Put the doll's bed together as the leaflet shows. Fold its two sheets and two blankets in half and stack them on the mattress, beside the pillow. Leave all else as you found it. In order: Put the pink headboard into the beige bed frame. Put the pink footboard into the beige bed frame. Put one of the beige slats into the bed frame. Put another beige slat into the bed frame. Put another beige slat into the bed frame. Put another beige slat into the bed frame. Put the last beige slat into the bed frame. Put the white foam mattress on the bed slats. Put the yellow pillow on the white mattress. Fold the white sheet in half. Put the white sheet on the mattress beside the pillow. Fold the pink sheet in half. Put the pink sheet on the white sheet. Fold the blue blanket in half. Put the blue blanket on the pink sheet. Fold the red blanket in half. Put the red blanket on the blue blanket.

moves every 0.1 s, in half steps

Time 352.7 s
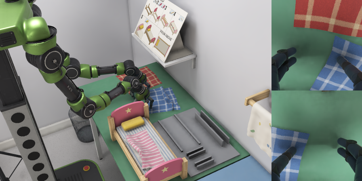C538 R479821615495600498409494458089t500447646i512552647m488553646e408752546 L476822654495600498591505542087t500553646i512448647m488448647e379749632

R489506499
hold
hold
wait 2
R499502498 L497502499
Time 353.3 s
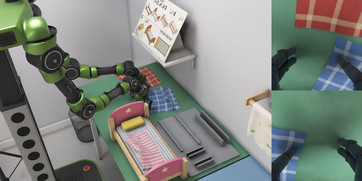C538 R478822615495600498409494458089t500447646i512552647m488553646e407752546 L475822654495600498591505542087t500553646i512448647m488448647e378749631

R499504498 L497506499
R499506498 L497508499
R497508499 L498506501
R497508499 L497506499t500501500
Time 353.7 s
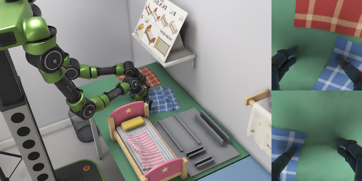C538 R478823615495600498409495458088t500447646i512552647m488553646e408752546 L475823654495600498591505542087t500552646i512448647m488448647e378749631

hold
hold
L497504499498500501500
R497504497t500499500 L496504499
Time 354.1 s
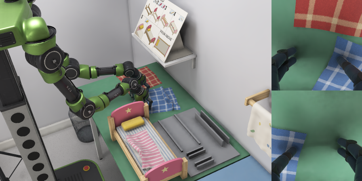C538 R478823615496600498409496458088t500447645i512552647m488553646e407752546 L475823654496600499591504542087t500552646i512448647m488448647e378749631

R494504496 L493504498t500502500
R494504494 L490504495
R492504494 L485504492
R489504493 L482504489
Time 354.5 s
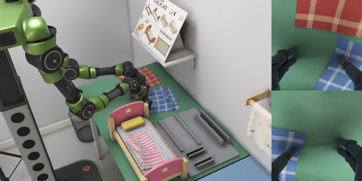C538 R478823615496600498409496458090t500446645i512552647m488553646e407752545 L474823653496600498591504542090t500555645i512448647m488448647e377750631

R488504489 L477502487
R485504488t500502500 L473502483t500496501
R485502486t500504501 L471504482
R483504487t500505501 L471504482t500494501
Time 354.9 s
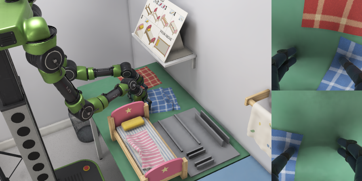C538 R476823614496600498409496458092t500443645i512552647m488553646e405753544 L471823651496600498591504542092t500557645i512448647m488448647e373751630

R483504487t500506501 L471504482
R484504489 L470504480t500493501
R484504489t500507501 L471504482t500493500
R483504487t500507501 L469504483t500493500
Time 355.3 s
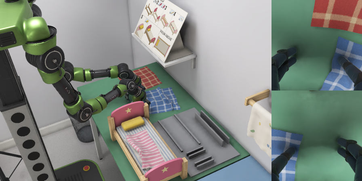C538 R474823612496600498409496458091t500444645i512552647m488553646e404753542 L467823649497600498591504542089t500555645i512448647m488448647e369753629

R483504487t500507501 L469504483t500494500
R483504487t500507501 L469504483
R485506488t500508501 L471504482t500495501
R485506488 L473504483
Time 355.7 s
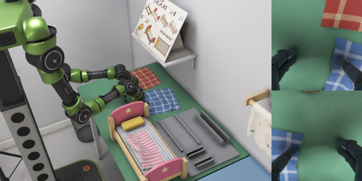C538 R472823611496600498409496458090t500446646i512552647m488553646e402754540 L463823646497600498591504542087t500553645i512448647m488448647e364754628

R485504488t500507500 L476504485
R486504490 L479504488
R489506491 L482504491
L487504494
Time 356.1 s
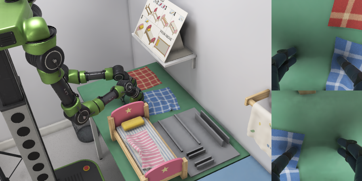C538 R471823610496600498409496458087t500448645i512552647m488553646e401754539 L460823645497600498591504542087t500553645i512448647m488448647e361755627

hold
L492504496
R494504496t500505501
Lt500496501
hold
Rt500505501 L495502497
R497500497 L497500499t500496500
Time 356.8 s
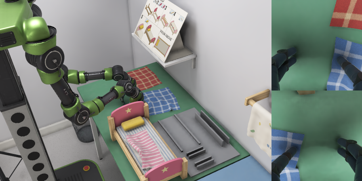C538 R471823609496600498409496458088t500447646i512552647m488553646e401755538 L460823644497600498591504542088t500553646i512448647m488448647e360755627

R502494499t500505501 L503492501499500504500
R509484501497502503500 L509484503
R518478504497506503500t500503500 L521476508
R530474509499508503500t500499500 L535474512499500503500t500502500
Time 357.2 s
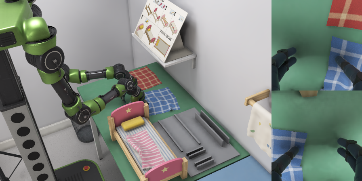C538 R473820610495600497409494459084t500452646i512552647m488553646e402754540 L462820645495600498591506542084t500549646i512448647m488448647e363754627

R542478512500508500500t500496499 L545478515t500503500
R549482515500510500500t500496499 L552482517t500503500
R554486516500510500500 L554486518
R554490516500510500500 L554490518500502500500
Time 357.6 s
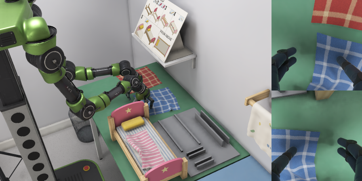C538 R481818612494600497407493465088t500448645i512552647m488553646e407752545 L471818648494600497590507542087t500552646i512448647m488448647e372752629

R555494513499510498500t500499500 L555494520501504497500
R555498513499510498500 L555500520501504497500
R552504512501510497500 L553504520501504497500
R552508512501510497500 L553508520501506497500
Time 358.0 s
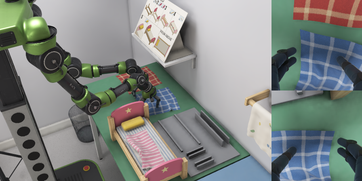C538 R489818614494600498405494469088t500447645i512552647m488553646e415749550 L479818651494600498591506540087t500553646i512448647m488448647e381748631

R547514510501508497500 L548512518
R541516510501508497500 L541516516501504497500
R532516506 L531516511
R520512504 L520514508
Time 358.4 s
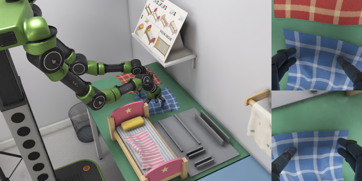C538 R498821616495600498404495474088t500447645i512552647m488553646e421745555 L487821654495600499592505538087t500553646i512448647m488448647e390743633

R511508501 L511508503
R504504499
hold
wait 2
R500500500 L498500501
